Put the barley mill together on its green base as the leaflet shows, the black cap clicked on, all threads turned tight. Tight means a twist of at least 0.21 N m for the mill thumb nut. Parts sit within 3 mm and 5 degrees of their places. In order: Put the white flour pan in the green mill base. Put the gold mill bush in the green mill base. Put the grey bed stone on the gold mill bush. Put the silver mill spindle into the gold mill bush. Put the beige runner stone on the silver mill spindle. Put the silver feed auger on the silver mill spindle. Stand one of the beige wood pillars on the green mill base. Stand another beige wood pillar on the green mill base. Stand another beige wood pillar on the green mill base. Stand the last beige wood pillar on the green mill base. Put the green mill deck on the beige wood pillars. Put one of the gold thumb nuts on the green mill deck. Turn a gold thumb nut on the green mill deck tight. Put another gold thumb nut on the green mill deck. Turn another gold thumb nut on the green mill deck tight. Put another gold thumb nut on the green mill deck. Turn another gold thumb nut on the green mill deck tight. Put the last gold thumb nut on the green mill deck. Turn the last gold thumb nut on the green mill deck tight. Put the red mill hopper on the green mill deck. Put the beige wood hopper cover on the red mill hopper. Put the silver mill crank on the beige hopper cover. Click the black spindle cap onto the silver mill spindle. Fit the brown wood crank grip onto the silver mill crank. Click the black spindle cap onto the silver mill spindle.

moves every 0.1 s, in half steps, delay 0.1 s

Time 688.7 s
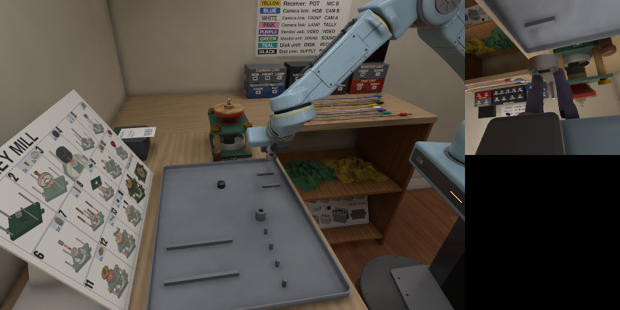C530 R524589413491580559401501483015e591501403

R461446579
R454450590
R450452596
R451454598503502501500
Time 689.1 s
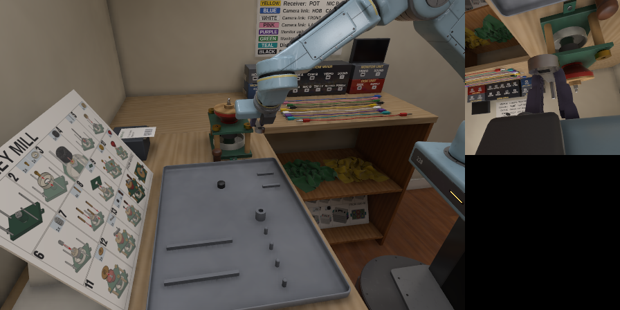C530 R516577429491580559401501483015e592499411

R451454598
R451454598
R451454598
R456460586
